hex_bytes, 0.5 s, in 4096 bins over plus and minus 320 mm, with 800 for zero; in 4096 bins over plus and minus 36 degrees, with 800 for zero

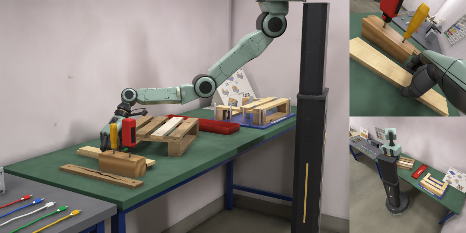R -263 614 2101, 0 100 0, -58 0 -81, 52, tips 19 20 149, 30 91 150, 9 91 150, -13 48 79. Base. Camera 1496, 0 21 98, 100 0 0

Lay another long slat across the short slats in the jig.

8008007F8800800800B4E81A9017B27F47847E47F678B7D98008007E2800800800
